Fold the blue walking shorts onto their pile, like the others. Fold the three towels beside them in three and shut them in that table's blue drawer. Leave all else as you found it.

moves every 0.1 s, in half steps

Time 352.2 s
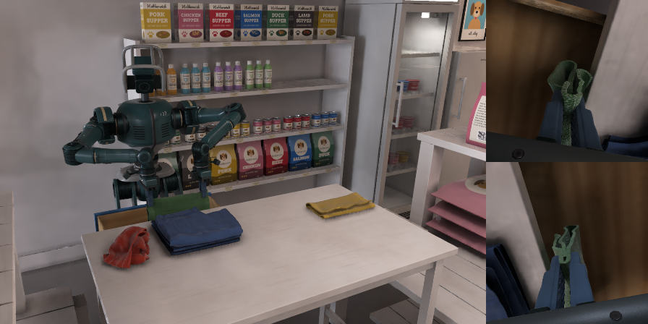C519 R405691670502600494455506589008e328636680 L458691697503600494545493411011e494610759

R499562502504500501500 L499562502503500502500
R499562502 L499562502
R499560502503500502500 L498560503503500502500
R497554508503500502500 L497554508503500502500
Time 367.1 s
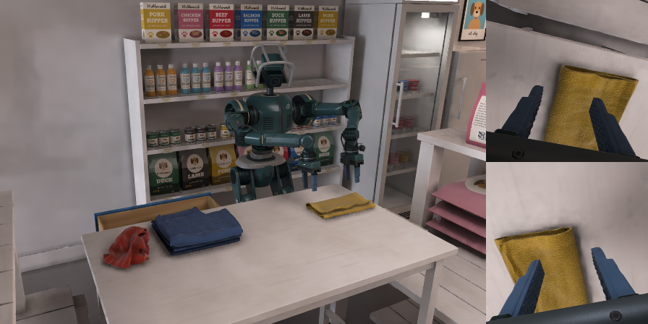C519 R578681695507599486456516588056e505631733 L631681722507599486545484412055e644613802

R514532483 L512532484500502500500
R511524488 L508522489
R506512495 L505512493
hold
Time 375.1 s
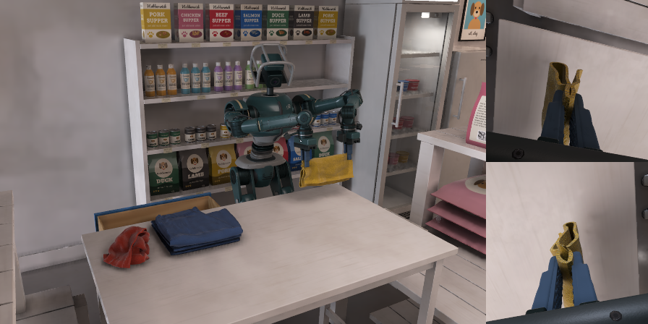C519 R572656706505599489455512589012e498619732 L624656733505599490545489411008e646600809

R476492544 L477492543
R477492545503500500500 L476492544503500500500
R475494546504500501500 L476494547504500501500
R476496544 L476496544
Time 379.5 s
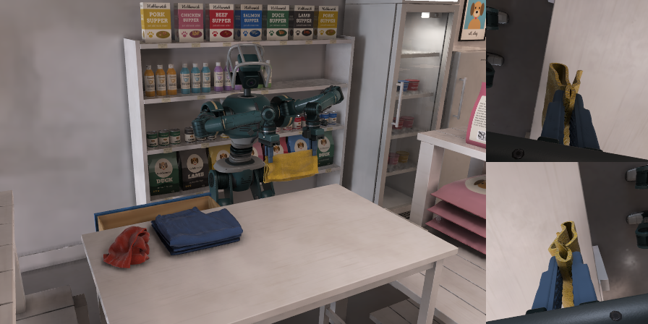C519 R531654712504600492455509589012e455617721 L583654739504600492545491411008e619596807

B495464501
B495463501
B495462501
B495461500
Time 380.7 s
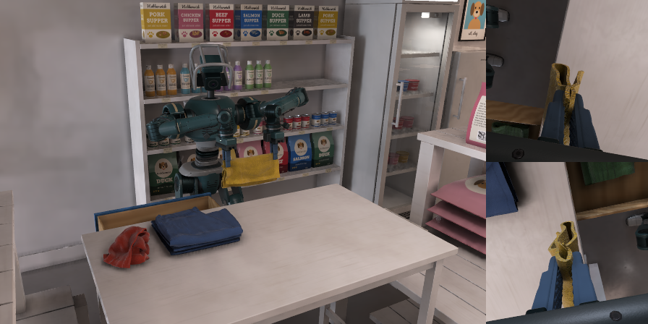C519 R483654696504600492455509589012e408617704 L536654723504600492545491411008e571596792

B495458501
B494459501
B494459500
B494460500
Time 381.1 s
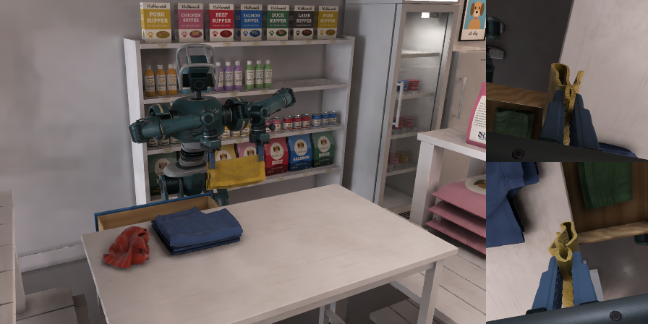C519 R467654690504600492455509589012e391617699 L519654717504600492545491411008e554596786

B495460500
B495461501
B495461501
B494462501
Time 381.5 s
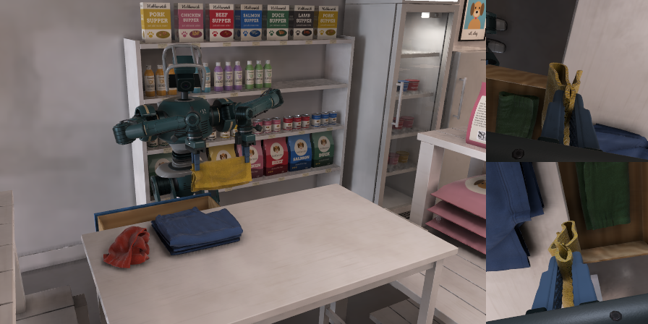C519 R451654685504600492454509589012e376617693 L504654712504600492546491411008e539596781

B495463500
B495465500
B495467500
B495468501
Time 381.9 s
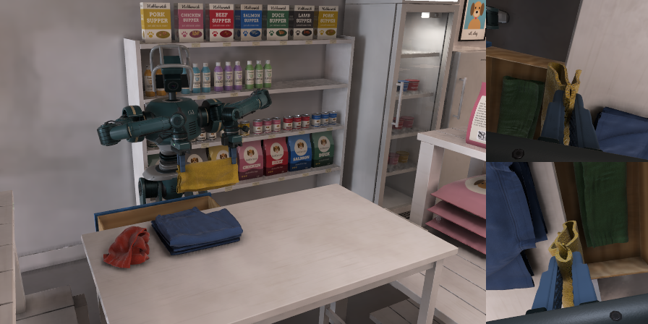C519 R437654680504600492454509589012e361617688 L489654707504600492546491411008e524596776

B496469500
B496470500
B496472500
B497474501
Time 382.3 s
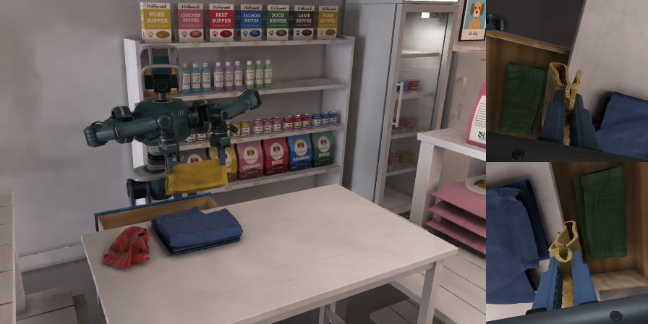C519 R425654676504600492454509588012e349617684 L477654703504600492546491411008e512596772

B497476501
B497478500
B497479500
B497481500
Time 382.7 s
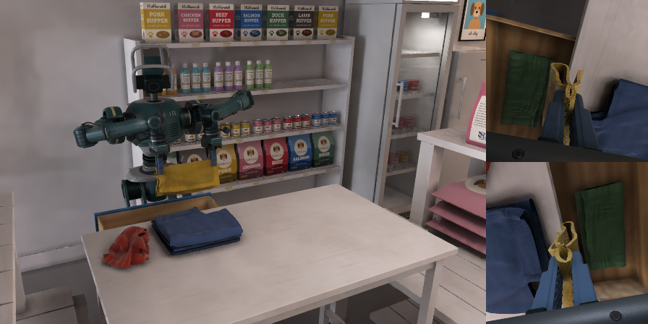C519 R416654673504600492454509588012e340617681 L468654700504600492546491412008e503596769

B498483500
B498486500
B498488500
B499490500
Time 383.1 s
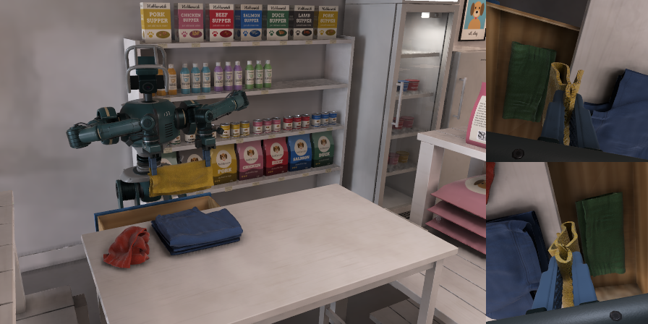C519 R410654670504600492454509588012e335617679 L462654698504600492546491412008e497596767

B499492500
B499495500
B499497500
hold
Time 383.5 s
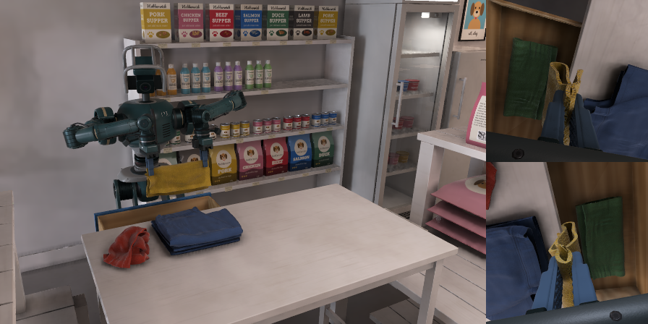C519 R407654670504600492454509588012e332617678 L460654697504600492546491412008e495596766

hold
hold
hold
hold
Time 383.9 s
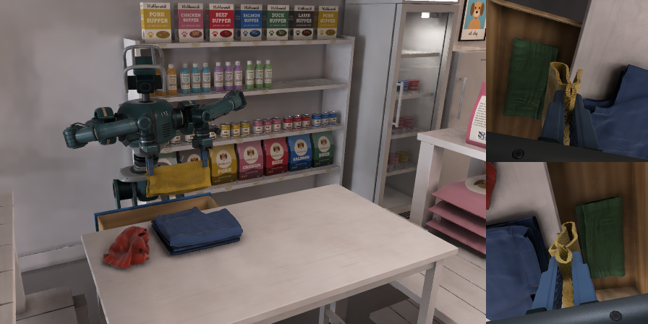C519 R408654670504600492454509588012e332617678 L460654697504600492546491412008e495596766

hold
hold
hold
hold
hold
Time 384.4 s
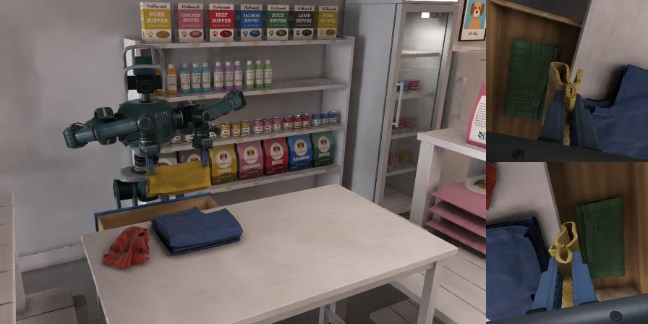C519 R407654670504600492454509588012e332617678 L460654697504600492546491412008e495596766

R498508503 L496508502
R493518507502500501500 L494518505502500501500
R487530511 L491530509
R485540514504500501500 L489540509503502502500
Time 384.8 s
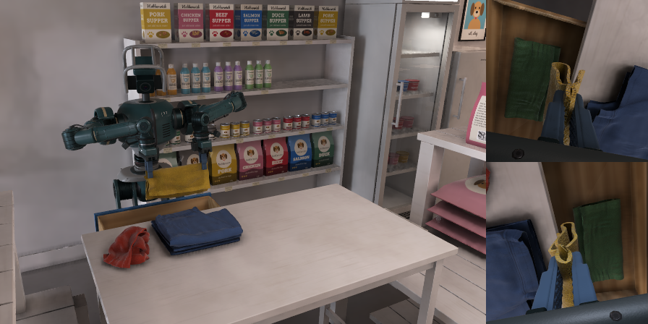C519 R406658671503600493454508589012e331619678 L459658698504600493546492411008e495597766

R485548514504502501500 L487550511
R486554512503502502500 L487556511503502502500
R490558510503500502500 L491560509503502502500
R495560507505500503500 L497560505503500502500
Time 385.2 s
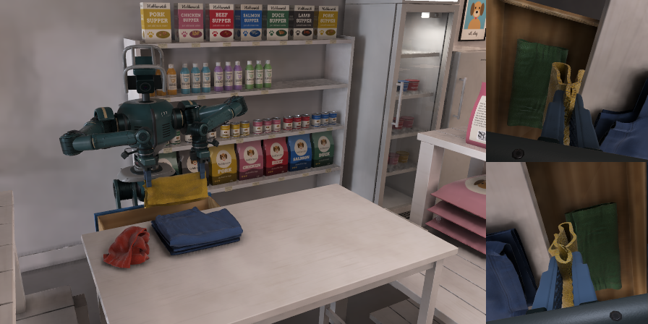C519 R403670674502600495455505589012e328624678 L456670700502600495545495411008e496602764

R498562503 L498562503503500502500
R498562503504500501500 L500562503504500501500
R499562502504500501500 L500562503504500501500e498524486
R500562500 L499562502503500502500e496524485
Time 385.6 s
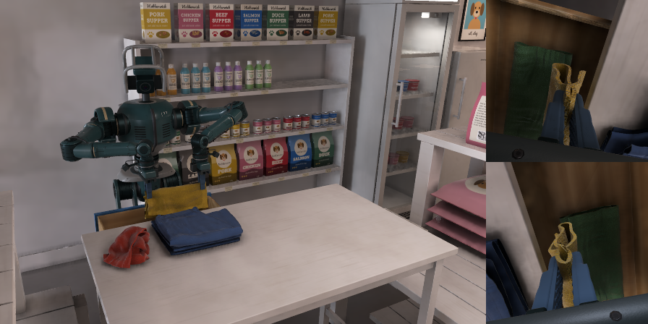C519 R403683674501600498455502589012e327631678 L456683701501600498545498411008e496608762

R501562498502500501500 L501562498
R502562497502500501500 L503562495502502501500
R503562492502500501500 L505564493
R504562491 L506562492502500501500
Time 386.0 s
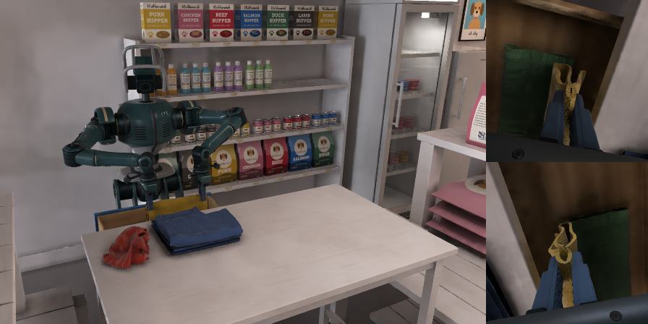C519 R404696673500600499455501589012e328637678 L457697699500600499545499411008e496615759

R502558494502500501500 L503558495502500501500
R499554502 L499554502
R490546520 L489548519
R480544538 L480544538
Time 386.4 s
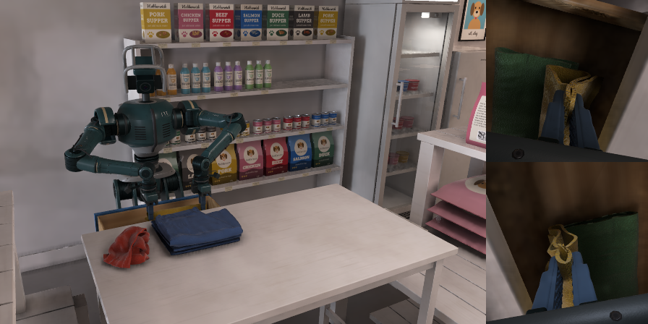C519 R403708675500600499455500589012e329642679 L456708701500600500545500411008e495621757

R476540544503500500500 L476540547502500501500
R476538544506500502500 L476538544505500503500
R476538544508500503500 L477538543506500502500e502514501
R477538543 L477538543506500502500e500514497
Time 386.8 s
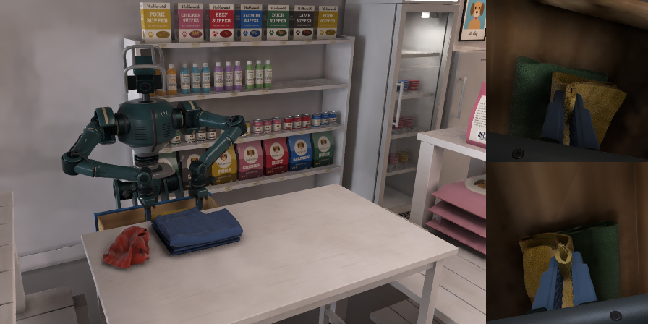C519 R398716684499600503455497589012e325646681 L451716711499600503545503411008e496624758

R478534541503500502500 L479534539e500512500
R482528536503500502500 L483530534503500502500e500512500
R486522527503500502500 L486522527
R490514517 L492514519
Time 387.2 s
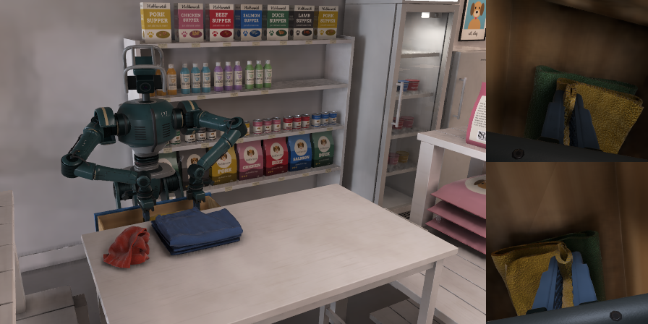C519 R395722691498600504455495589011e323650682 L448722717498600504545505411008e496627758

L496506509502500501500
L498502503
R500500500 L500500500
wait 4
L502500501
hold
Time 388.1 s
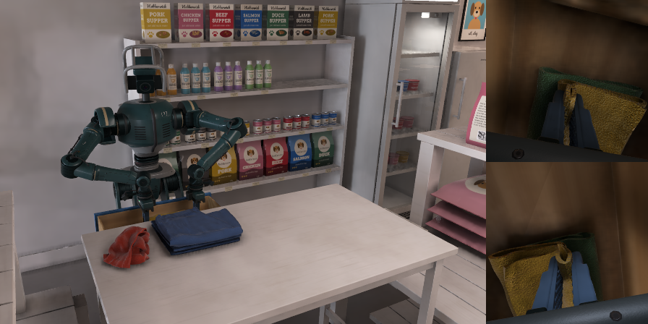C519 R394722691498600504455495589011e322650682 L448722718497600505545506411008e496627758

hold
hold
R499502502502500501510 L499502502502500501513
R498504503502500501514 L498504503502500501518
R497506505503500502500 L498506506504500501500
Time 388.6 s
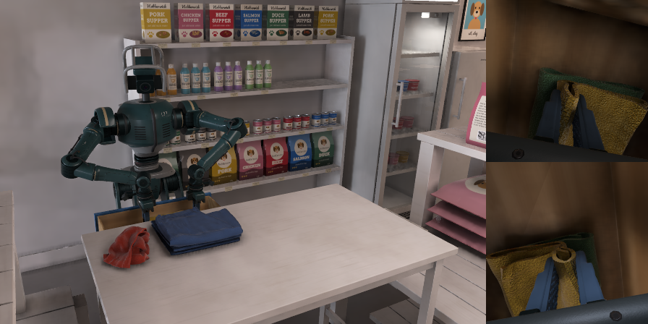C519 R394723692497600505456494589024e323650682 L448723719497600506545506411018e496628758

R497506508506500502507 L497506508504500501513
R497506508506500502500 L495506507505500503500
R496502509505500503508 L494504508505500503509
R496500509505500503500 L496502509505500503500
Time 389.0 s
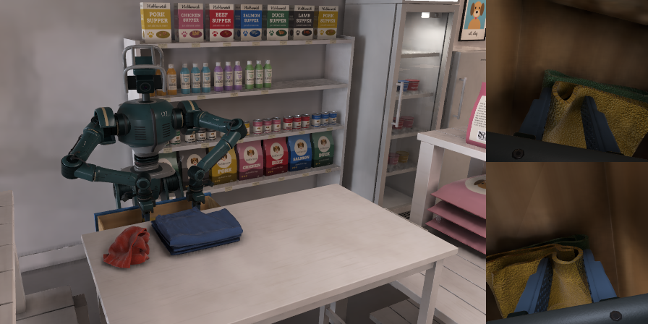C519 R394724694496600509456490589039e323651682 L447724720495599509545510411039e496629758

R494500508503500502508 L495500511504500501508
R494498508503500502500 L495498511504500501500
R493498510503500502504 L494496508503500502503
R497496508 L497496508
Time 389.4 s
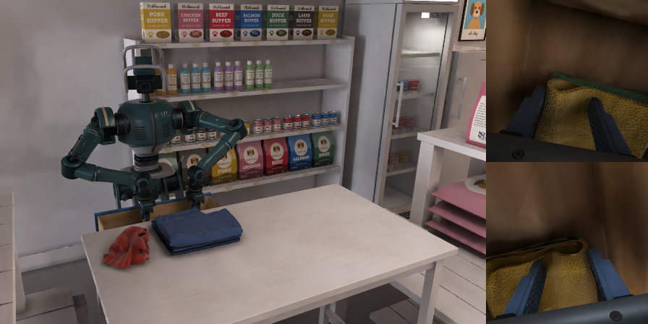C519 R392723695494599511456487589051e323651682 L446723722494599512545513412051e496629758

R498498506503500500500 L498498506502500501500
hold
hold
hold
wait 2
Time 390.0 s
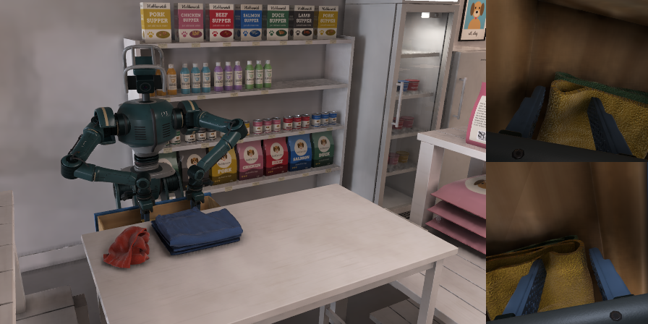C519 R392723696494599513456486589051e322651682 L445723723494599513545514412051e496629758

R499486502 L499486502498500499503
R498472503497500500504 L498472503498500499505
R498456503496500499500 L498456503498500499500
R499446502497500498500e494466491 L499446502497500498500
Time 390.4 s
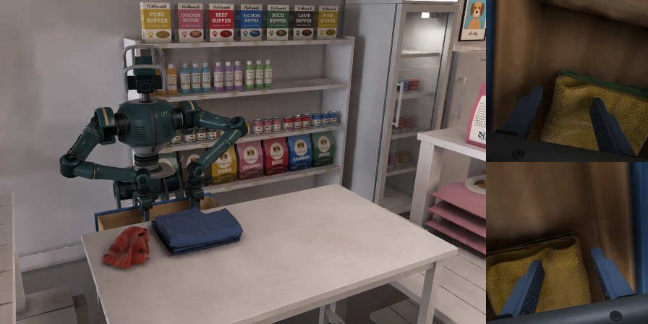C519 R392718697494599511456488589055e321649682 L445718723494599512545513411056e497626759

R502438497493500495500e491464491 L502438497492500497500
R504436491489500495500 L504434491489500495500
R508436486489500495500 L507434483487500493500
R512438477489500495500 L512438477489500495500
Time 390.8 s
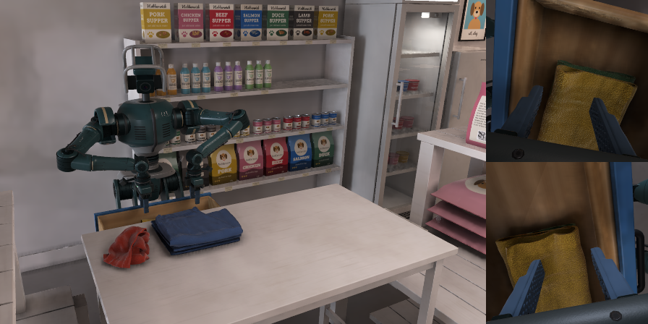C519 R393704695498600505455495589055e320642680 L446704722498600504545505411056e499617763

R515442472489500495500 L515442472489500495500
R518446468489500495500 L518446468490500493500
R515458472491500496500 L515456472492500494500e497470505
R512472477492500497500 L511470478495500497500
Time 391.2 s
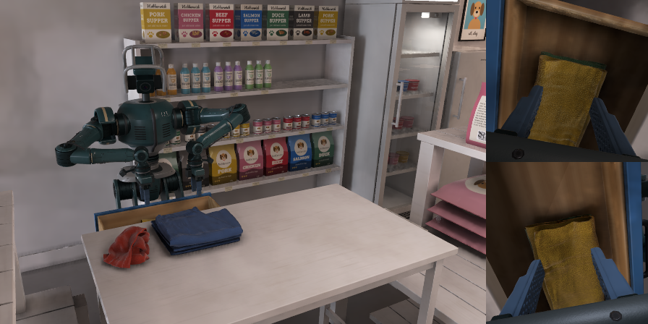C519 R396693689502600497455504589055e320636679 L449693716502600497545497411056e499611765

R507486487 L507486487497500498500
hold
R500500500
hold
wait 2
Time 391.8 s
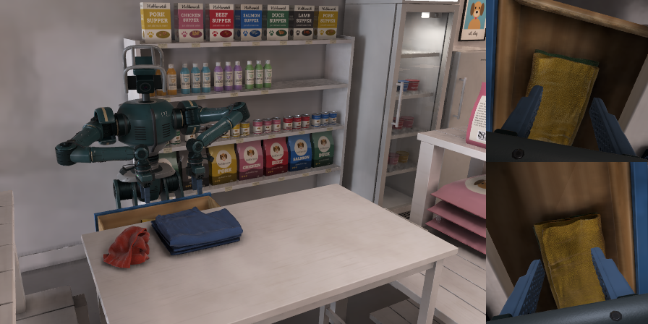C519 R397691687502600495455505589055e321636679 L450691714503600496545495411056e499609765

R495502507500500500460
R492504514500500500460
R487506522502500501460
R481506530503500502460
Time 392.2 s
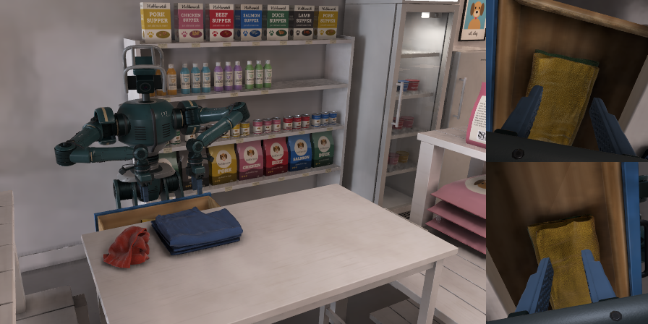C519 R395692691502600496455504589030e320636679 L450692714503600496545495411056e499609765

R476510537504500501466
R475512541
R474514543503500502500
R474514543503500502500
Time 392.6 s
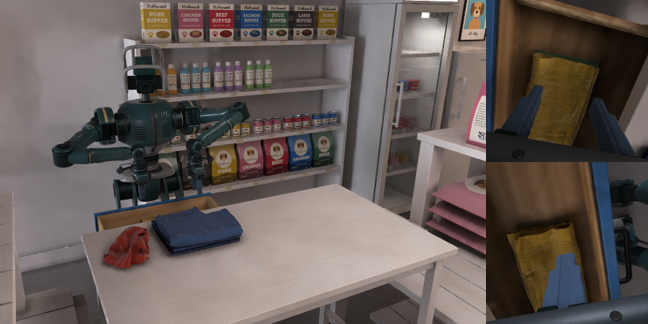C519 R389695700501600498455502589000e317638680 L450692714503600496545495411056e499609765

R475514541503500502500
R473514542503500502500
R471516543503500502500
R470516545504500501500e487504505
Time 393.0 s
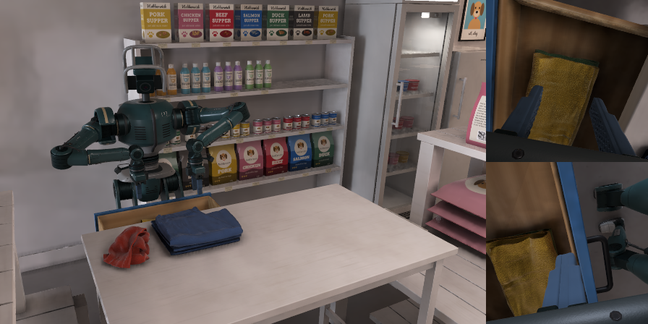C519 R384698709500600500455500589000e314640681 L450692714503600496545495411056e499609765

R471518548504500501500
R473518545503500502500
R478522538
R483526527502500501500
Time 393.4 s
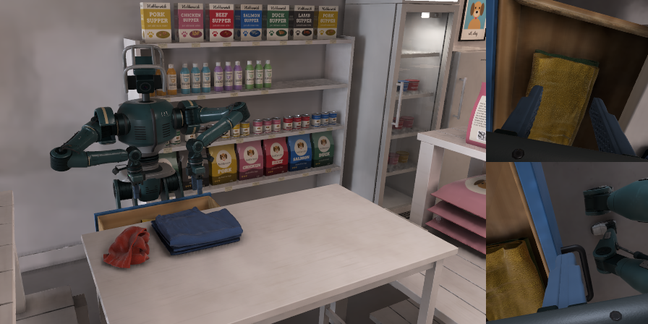C519 R379703717499600502455498589000e312643682 L450692714503600496545495411056e499609765

R490532515498500499500
R494538508495500497500
R498542506495500497500
R498542503495500497500
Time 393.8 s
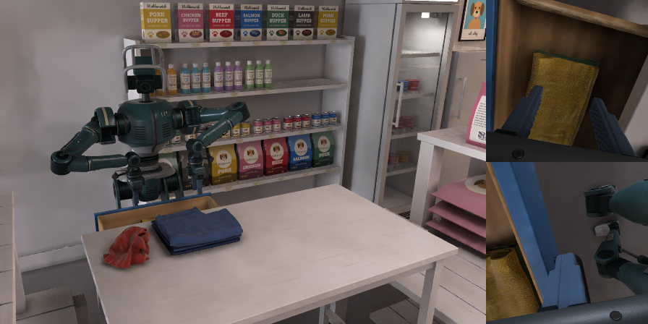C519 R378711719501600499455501589000e312647684 L450692714503600496545495411056e499609765

R500536500
R500526500496500499500
R500512500
R500504500
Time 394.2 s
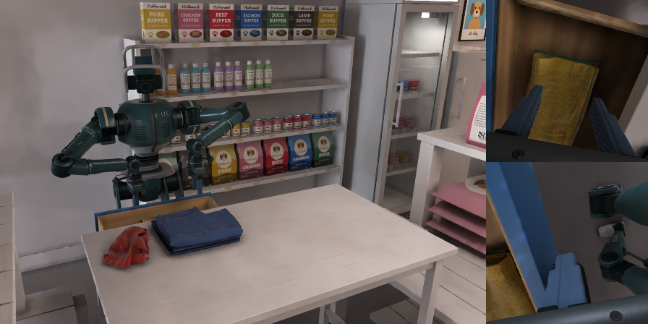C519 R378715719501600497455504589000e312650685 L450692714503600496545495411056e499609765

hold
hold
R503500495498500499500
R507500487497500498500
R511502481495500497500
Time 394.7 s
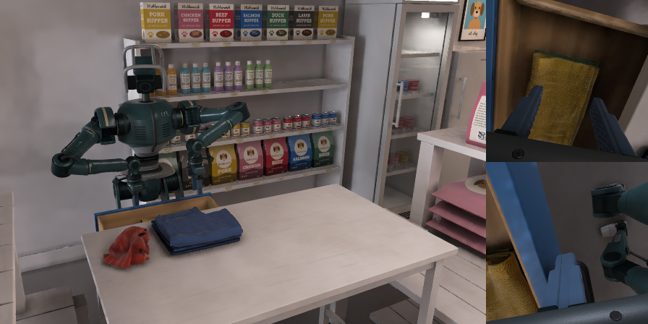C519 R379716717502600495455505589000e312650685 L450692714503600496545495411056e499609765

R513504475493500495500
R518504468491500496500
R520502462487500493500
R526502450484500491500
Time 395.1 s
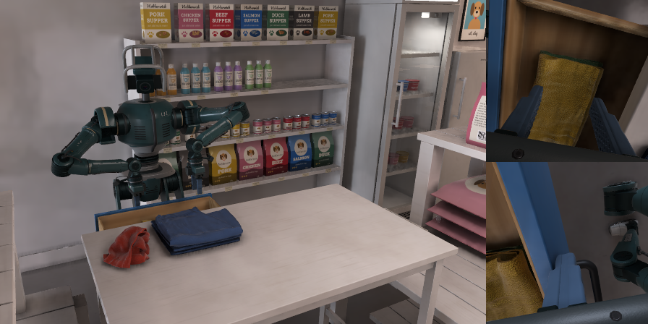C519 R381716712505599489455512589000e312650685 L450691714503600495545495411056e499609765

R527502448484500491500
R527504448484500491500
R527504448484500491500e506490495
R527504448484500491500e508492496
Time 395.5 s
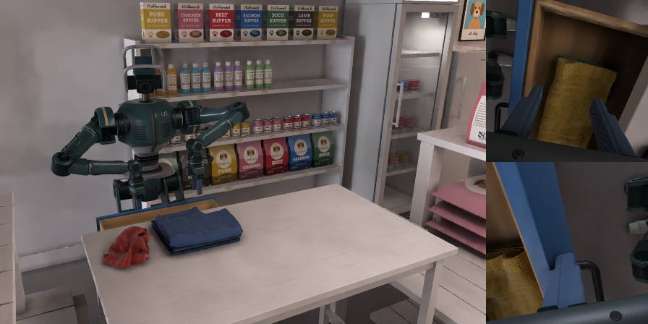C519 R385716704510598481456522587000e313649684 L450691714503600495545495411056e499609765

R527504448486500492500
R526504450486500492500
R528502451486500492500
R528502451486500492500
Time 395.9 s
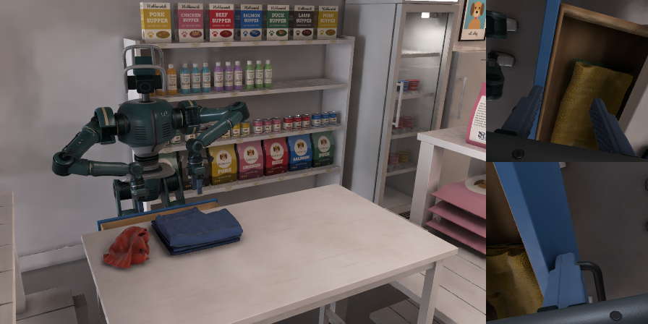C519 R389716696513595473457530585000e314648683 L450691714503600495545495411056e499609765

R529502449487500491500
R529502449489500492500
R529502449487500493500
R528502451487500493500
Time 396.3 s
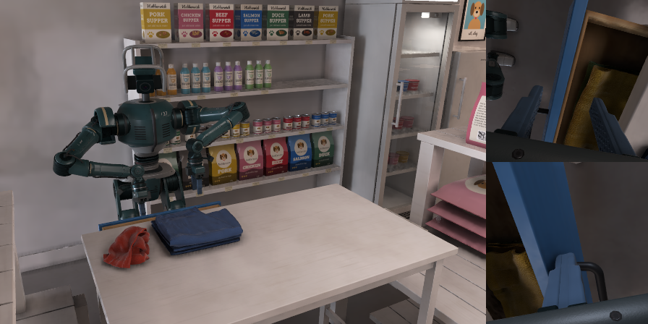C519 R393716688516593466459538583000e315648683 L450691714503600495545495411056e499609765

R526502453487498491500
R525502454489498492500
R523502460490500493500
R519500467492500494500
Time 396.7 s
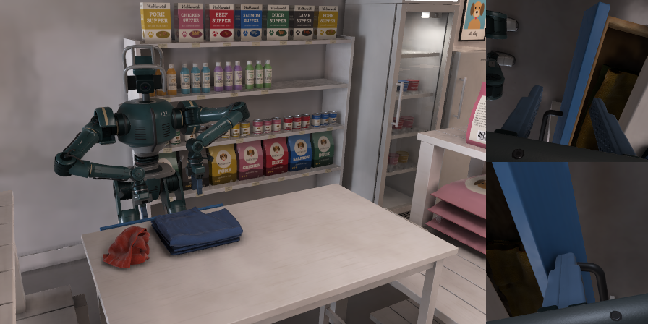C519 R397716681519590460460544580000e316649683 L450691714503600495545495411056e499609765

R516500474
R512500479495500497500
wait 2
R507500490
R506500492
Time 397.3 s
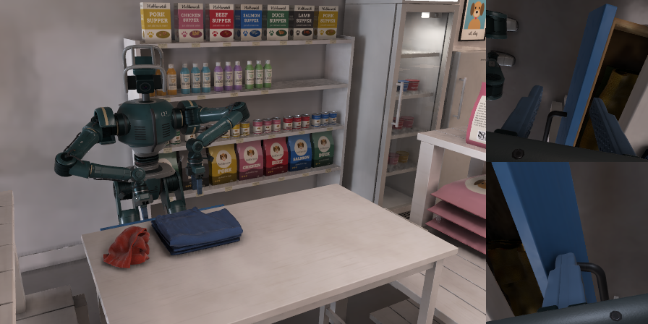C519 R397716679520589459461546580000e316649683 L450691714503600495545495411056e499609765

R503494500498498499500 L501500498
R496486509502498501500 L501498498
R490476520506498502500 L500494500
R484468526508498503510 L499490502500498500497
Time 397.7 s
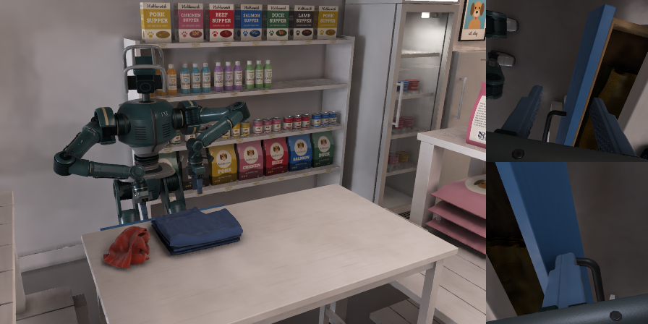C519 R396713682520590461459543580000e315648683 L450691714503600496545495411056e499609765

R487454515510494507508e493464493 L498484499500494500500
R487442501511488513510 L499478494502490501496
R483434490512486514500 L498472489502488501500
R476432485515484513506 L495470487502486501500
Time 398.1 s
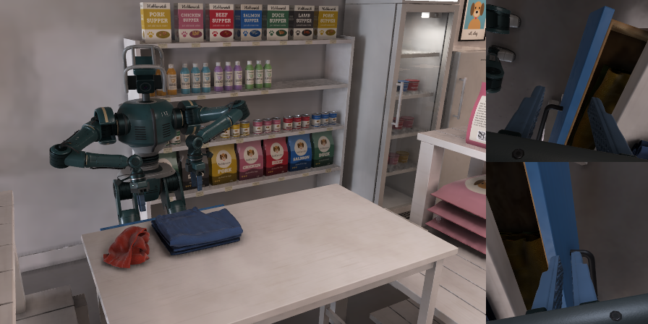C519 R393700682515594471450533580016e313639681 L449686713502600497551496414051e498607765

R473434483515484513500 L495470487502486501500
R473438483511484513503 L496472485502486501497
R477442477509482511500 L493474483502486501500
R479448468506480509504 L490476483502484501500
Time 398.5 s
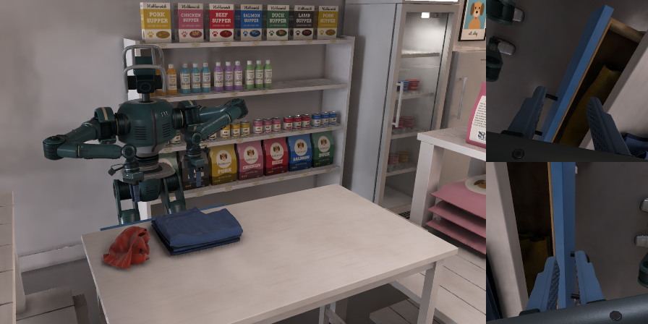C519 R387687678510598480437522575023e307631682 L448680710502600498560498420048e497605763

R484450454505480506500 L487476481499484502500
R485452445505480506503 L485476480499484502500
R488452437505480506500 L483478476502484501500
R490456434506480509503 L480482476502484501497
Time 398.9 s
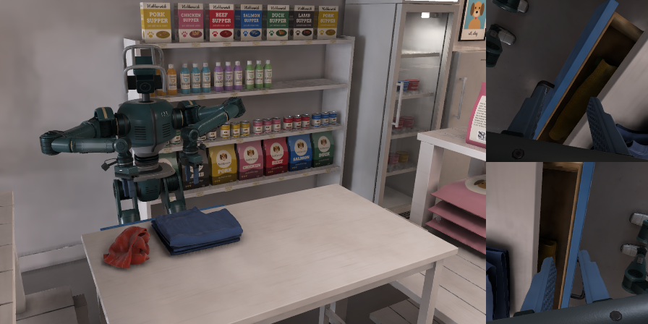C519 R384677667508599486426515566030e304626683 L445675705501600499569499428048e493603760

R490458431504480508500 L476482475502484501500
R490464434505478506503 L473484476502484501500
R489470440505478506500 L472486477502484501500
R487474446505480506500 L468490480502484501500e472486477
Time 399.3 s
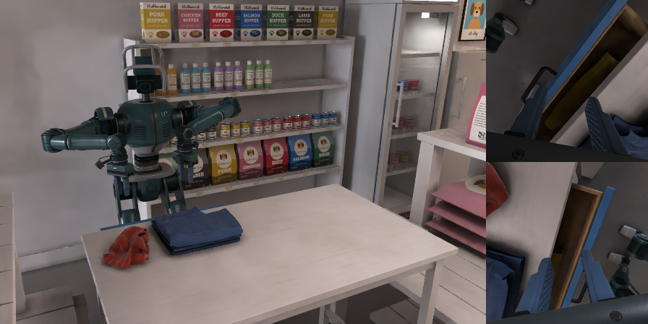C519 R381670654505600492416508554033e307623682 L439672700500600501577500436045e488602755

R485478452504482505500 L463492479499486502500e469488475
R483480458502484504500 L459494478497486500497
R483484461500484503500 L454494475500486500500
R483484461500484503503 L450494474500486500500
